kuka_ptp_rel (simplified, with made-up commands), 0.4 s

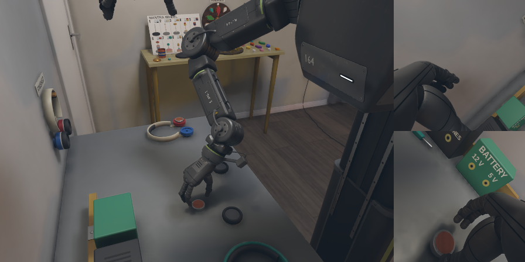R joints 60 37 -122 114 -1 -62 102, 364 -94 39, -1 0 -100, 96 28 -1, 45, tips 12 10 105, 20 68 105, 6 68 105, -9 34 55, -18 33 50. L joints 142 13 -114 102 101 -68 85, 474 -29 528, 0 0 -100, -100 0 0, 81, tips 13 10 103, 18 -89 104, 3 -90 105, -11 -90 102, -24 -88 86. Torso joints 863. Base. Camera 495 452 587, -20 -84 -51, -97 23 0

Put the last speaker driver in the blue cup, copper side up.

R: PTP_REL {A1 -1.68, A2 -1.48, A3 -0.54, A4 -3.80, A5 -1.66, A6 1.77, A7 1.59}
R: GRIP(40.4)
R: SET_thumb({thumb_x 0.1, thumb_y -1.9, thumb_z 0.1})
R: SET_ring({ring_x 0.8, ring_y 0.0, ring_z 0.3})
